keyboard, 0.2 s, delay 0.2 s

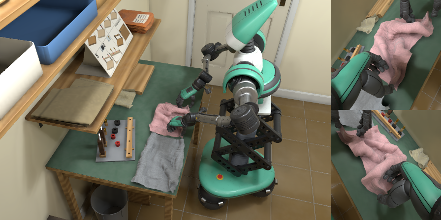R 130 1256 1403, -4 100 -2, -96 -4 -27, 42, tips 15 18 124, 21 75 125, 4 75 125, -12 75 121, -28 78 109. L 77 1257 1202, -3 100 2, 71 4 -70, 42, tips 15 -18 124, 21 -75 125, 4 -75 125, -13 -75 122, -27 -78 109. Base. Camera 1286, 0 67 74, 100 0 0

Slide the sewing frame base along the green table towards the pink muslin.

R> r18 w1 x1 L> a1 r18 w1
